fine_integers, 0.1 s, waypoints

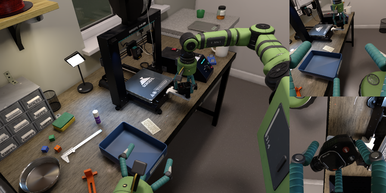R 377 -440 890, 0 0 -100, 95 31 0, 77. L 416 71 1044, -4 -97 -24, -95 -3 30, 102. Camera 316 343 1511, 25 -71 -65, -96 -27 -7
37713,-44002,88986,-18401,-25457,-47,7652,41551,7094,104438,15153,-11470,8448,10199

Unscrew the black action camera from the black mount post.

37856,-43990,88888,-18603,-25276,-57,8142,41596,7106,104417,15160,-11465,8445,10200
